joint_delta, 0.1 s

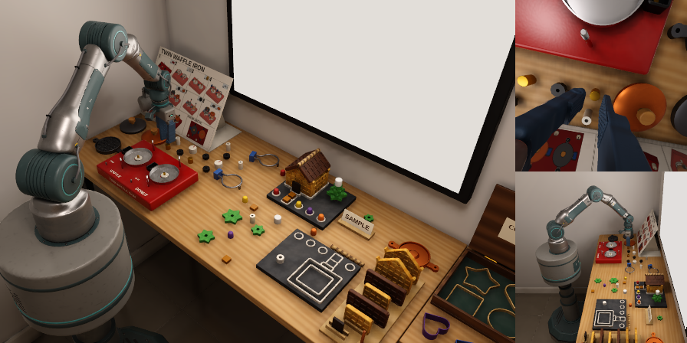R joints -32 53 87 0 41 30, 557 328 51, -1 0 -100, -3 100 0, 27. Torso joints 271. Base. Camera -215 -1058 1139, 52 57 -63, 74 -67 0

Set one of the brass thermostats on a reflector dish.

R498520502494472511500 B500500500
